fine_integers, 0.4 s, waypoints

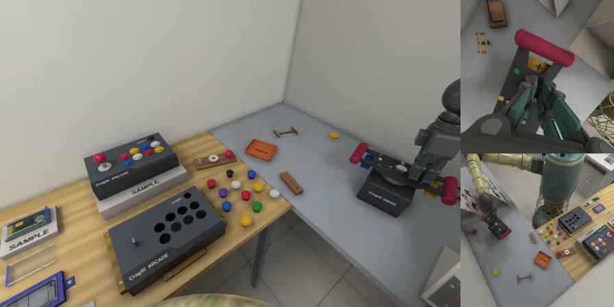R 695 -347 154, -3 -12 -99, -97 25 0, 12. Base. Camera 130 28 576, 71 26 -65, 34 -94 0
69523,-34723,15447,18604,-24132,1148,1239,0,0,0

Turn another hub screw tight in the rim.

69246,-34663,15387,17019,-25221,1021,642,3,1,1
